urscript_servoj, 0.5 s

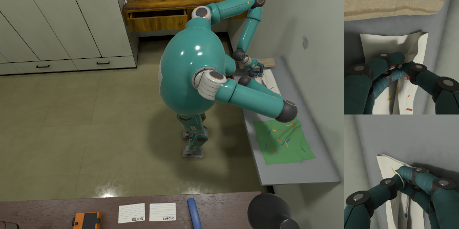R joints 82 40 -101 129 -163 93 119, 426 -81 865, 76 -1 -66, -66 0 -76, 0, tips 0 -3 145, 12 4 147, -12 2 147. L joints 104 40 -129 131 -163 78 143, 437 138 860, 75 0 -66, 66 1 75, 0, tips 0 8 146, 12 -4 147, -12 -3 147. Torso joints 483. Base. Camera -124 -782 1840, -3 53 -85, 100 -2 -5
servoj([1.4252, 0.6976, -1.7549, 2.2470, -2.8415, 1.6224, 2.0689]) # right
rq_move(255) # right
set_thumb([0.000, -0.003, 0.145]) # right
set_index([0.012, 0.004, 0.147]) # right
set_middle([-0.012, 0.002, 0.147]) # right
servoj([1.8143, 0.7032, -2.2531, 2.2851, -2.8439, 1.3538, 2.4955]) # left
rq_move(255) # left
set_thumb([0.000, 0.008, 0.146]) # left
set_index([0.012, -0.004, 0.147]) # left
set_middle([-0.012, -0.003, 0.147]) # left
set_torso([0.483])
set_base([0.000, 0.000, 0.0000])

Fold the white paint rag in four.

servoj([1.4239, 0.7035, -1.7418, 2.2722, -2.8076, 1.6265, 2.0698]) # right
set_thumb([0.000, 0.017, 0.133]) # right
set_index([0.012, -0.015, 0.137]) # right
set_middle([-0.012, -0.014, 0.138]) # right
servoj([1.7705, 0.7460, -2.1990, 2.3175, -2.8328, 1.3769, 2.4357]) # left
set_thumb([0.000, -0.015, 0.133]) # left
set_index([0.012, 0.014, 0.138]) # left
set_middle([-0.012, 0.015, 0.137]) # left
